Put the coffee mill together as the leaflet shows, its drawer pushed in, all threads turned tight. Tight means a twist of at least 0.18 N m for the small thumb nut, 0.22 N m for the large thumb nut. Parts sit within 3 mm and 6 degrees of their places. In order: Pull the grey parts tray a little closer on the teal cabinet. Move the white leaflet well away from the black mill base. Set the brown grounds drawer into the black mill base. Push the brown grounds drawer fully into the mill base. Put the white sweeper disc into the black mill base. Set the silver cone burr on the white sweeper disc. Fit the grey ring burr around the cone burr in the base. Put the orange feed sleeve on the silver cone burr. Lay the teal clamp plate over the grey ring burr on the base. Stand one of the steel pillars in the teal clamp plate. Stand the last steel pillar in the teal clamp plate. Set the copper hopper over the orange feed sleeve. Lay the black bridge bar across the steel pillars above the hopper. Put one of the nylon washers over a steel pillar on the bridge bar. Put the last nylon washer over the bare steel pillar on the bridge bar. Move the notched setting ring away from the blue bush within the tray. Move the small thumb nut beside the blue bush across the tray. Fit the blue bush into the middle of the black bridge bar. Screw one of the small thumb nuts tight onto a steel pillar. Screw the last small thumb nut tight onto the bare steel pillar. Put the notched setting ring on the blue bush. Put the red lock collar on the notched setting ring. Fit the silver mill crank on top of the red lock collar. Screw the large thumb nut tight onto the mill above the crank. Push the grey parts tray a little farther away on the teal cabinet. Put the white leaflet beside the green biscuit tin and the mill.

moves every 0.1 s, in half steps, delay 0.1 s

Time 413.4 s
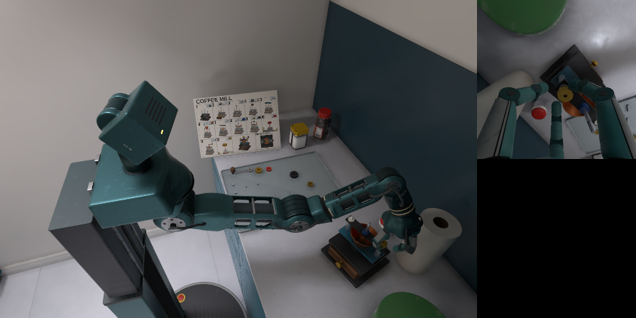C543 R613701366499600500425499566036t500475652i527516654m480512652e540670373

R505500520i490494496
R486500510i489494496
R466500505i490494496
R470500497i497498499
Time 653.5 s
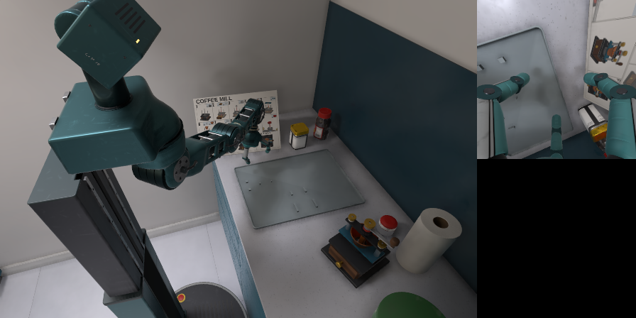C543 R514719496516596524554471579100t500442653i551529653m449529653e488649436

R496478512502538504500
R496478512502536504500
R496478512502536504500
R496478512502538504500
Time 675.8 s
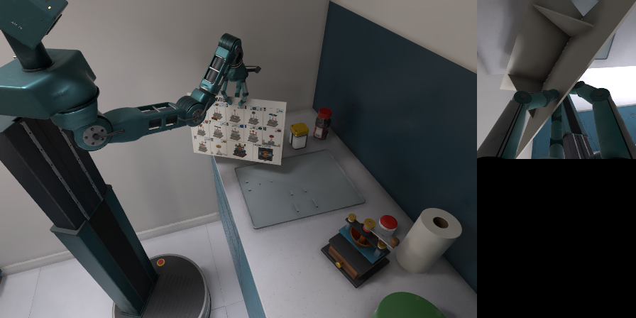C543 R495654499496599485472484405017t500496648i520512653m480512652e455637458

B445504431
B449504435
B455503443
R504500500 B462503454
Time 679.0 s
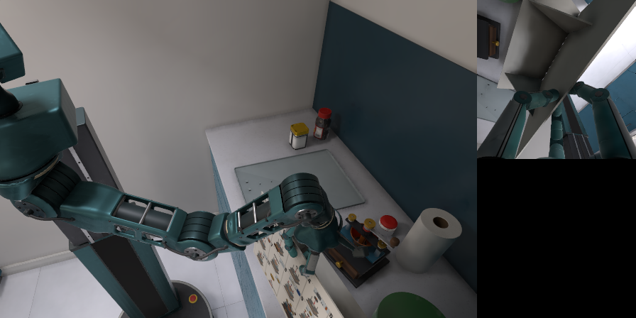C543 R537654329485599494409484462016t500496648i520511652m480511652e479637334

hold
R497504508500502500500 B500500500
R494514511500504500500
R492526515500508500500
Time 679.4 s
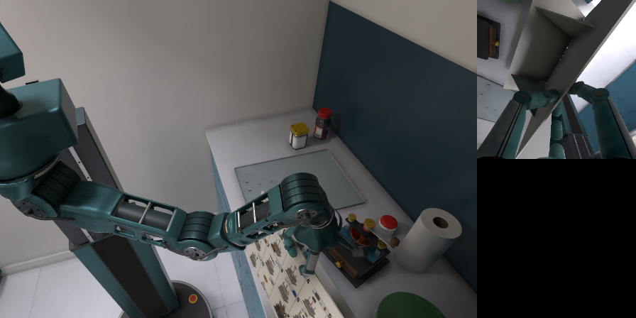C543 R536654329485599494409484463016t500496648i520511652m480511652e479637334

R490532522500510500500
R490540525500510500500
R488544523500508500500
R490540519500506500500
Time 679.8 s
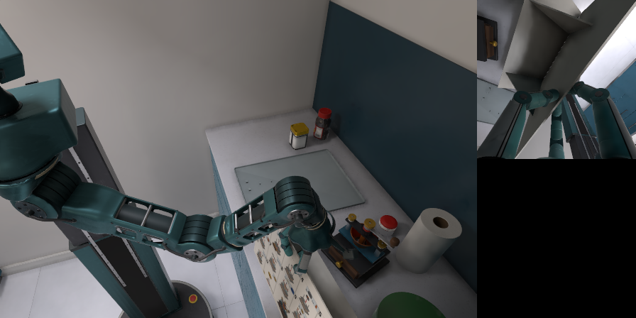C543 R535662333485599495406484469016t500496648i520511652m480511652e477645337

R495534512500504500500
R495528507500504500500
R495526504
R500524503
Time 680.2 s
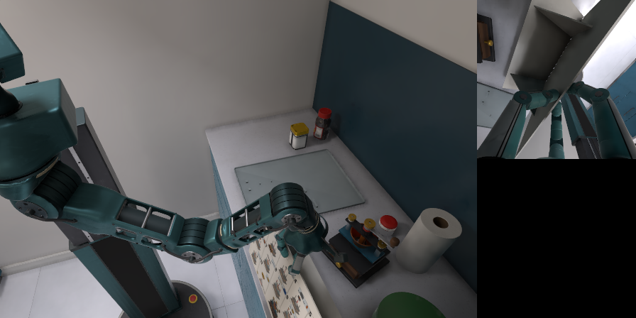C543 R533670337485599495405484473016t500496648i520511652m480511652e474651340

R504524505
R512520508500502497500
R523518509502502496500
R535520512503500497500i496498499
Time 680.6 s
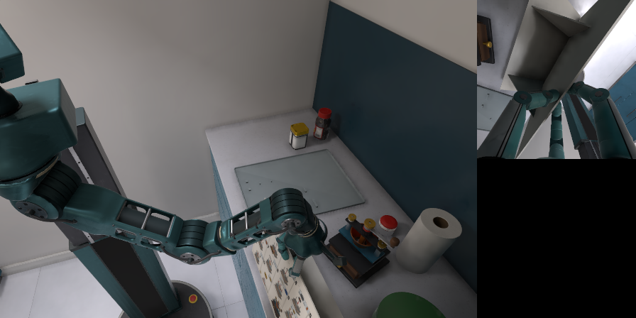C543 R535674337486599495405485474016t500496647i520511652m480511652e473653341

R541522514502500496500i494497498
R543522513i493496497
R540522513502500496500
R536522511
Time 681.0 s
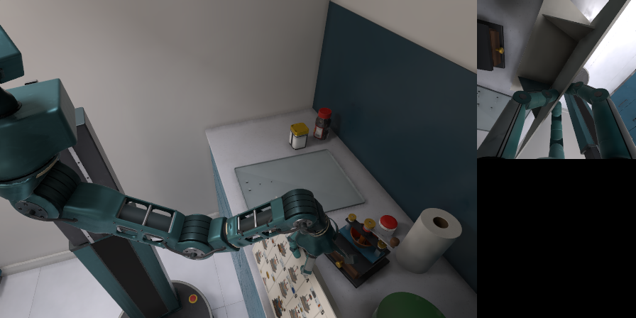C543 R543677340488599497404488474016t500495648i519511652m481511652e475649342

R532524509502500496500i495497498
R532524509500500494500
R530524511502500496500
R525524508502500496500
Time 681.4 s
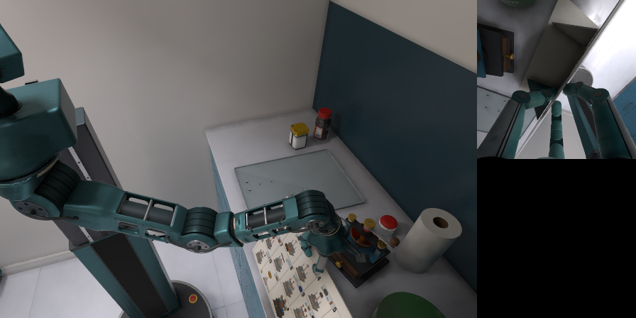C543 R552681342491600497404491474017t500493649i518511652m481511652e478644343

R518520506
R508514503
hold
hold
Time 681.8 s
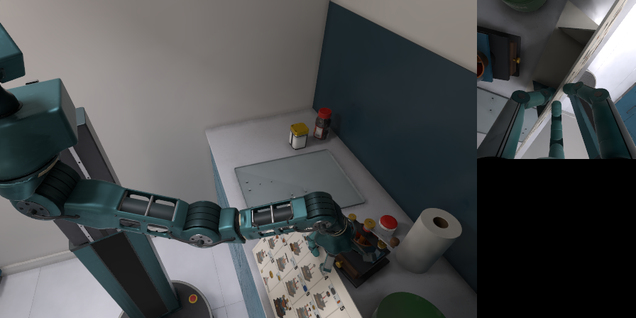C543 R556683344493600497404493474018t500491650i518511652m481511652e479639344

Rt500496499i507504500m493504500
Rt500493498i509505501m490506502
Rt500484505i513508504m487508504
R499502498t500481506i513508503m487508503
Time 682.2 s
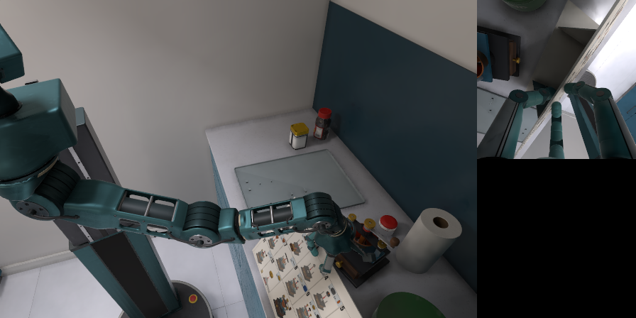C543 R556684344493600498404493474026t500488649i522513652m476514652e479640344

Rt500481505i513508502m487508502
Rt500482503i513507501m488507501
Rt500483501i512507500m488507500
Rt500483500i512507499m489506499
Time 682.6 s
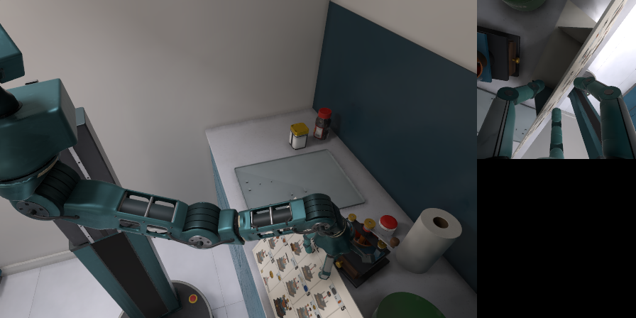C543 R556684344493600498404493474065t500465655i538522655m461523656e479641344

Rt500485499i511506499m490506498
Rt500485498i511506498m490506498
Rt500485498i510506498m490506498
Rt500487497
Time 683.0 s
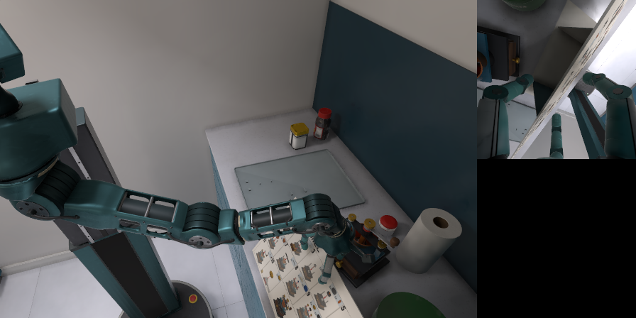C543 R556684344493600498404493474098t500446655i551529654m449530654e479641343

R500494500m496502499
R500470500t500496499
R497444500
R487432500
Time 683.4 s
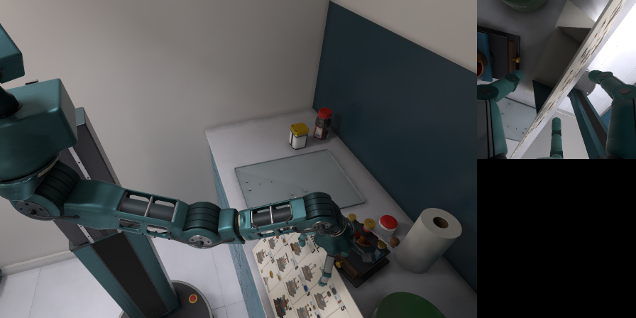C543 R556682344493600498404493474117t500433652i558533653m442533653e479640343

R472434501
R448452500
R426476500
R416490501
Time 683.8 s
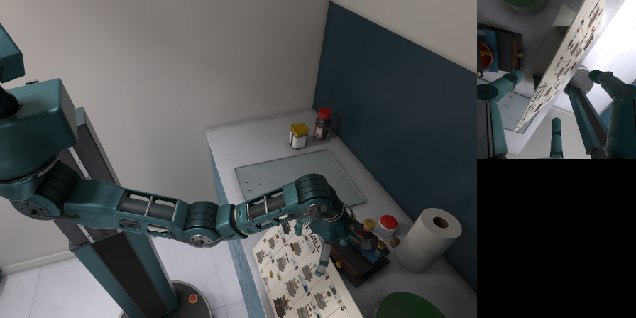C543 R550668344494600498404494473118t500432653i558533653m442534653e478641343

R418492502
R429492503
R443494501
R469498501
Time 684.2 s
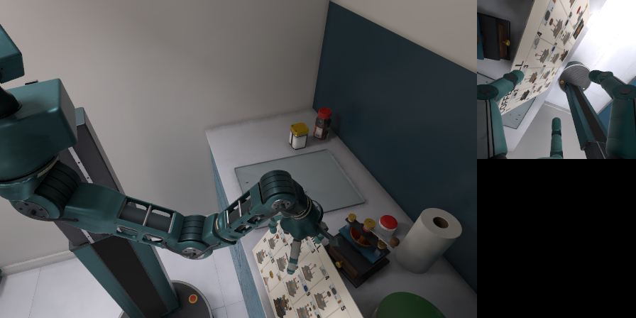C543 R533666344495600498404494474118t500432653i558533653m442534653e472654343

R489500499
R498500501
hold
hold
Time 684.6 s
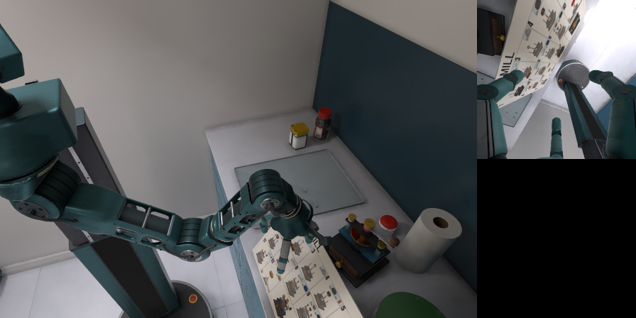C543 R529665344494600498404493474118t500432653i558533653m442534653e471656343

hold
hold
R499500498
hold
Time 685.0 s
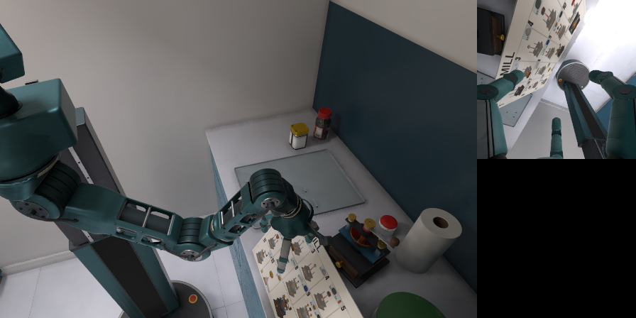C543 R529665345493600498404493474118t500432653i558533653m442534653e471656344

hold
hold
hold
hold
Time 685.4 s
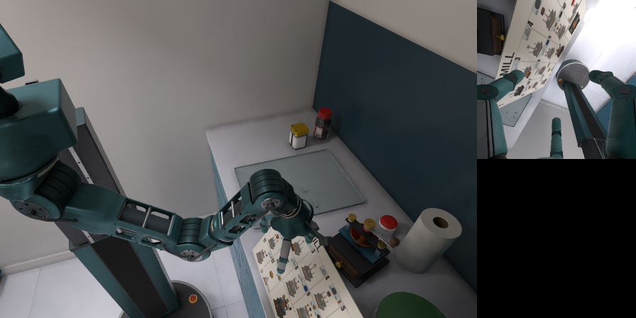C543 R529665344493600498404493474118t500432653i558533653m442534653e471656343

done
